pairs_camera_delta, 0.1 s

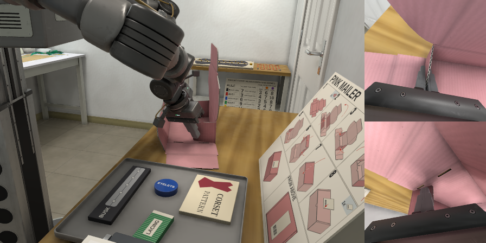R 41 39 895, 41 70 59, -79 -6 61, 0. L 67 -35 1132, 61 76 23, -8 36 -93, 2. Base. Camera 383, 3 -94 -35

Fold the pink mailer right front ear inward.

R: position x=-25 y=+10 z=-44 rotation rx=+2.8 ry=-7.3 rz=-2.1 grip=+1 | L: position x=-1 y=+10 z=+2 rotation rx=+0.3 ry=+0.8 rz=+0.8 grip=-2 | base forward=+0 left=+0 turn_left=+0.0
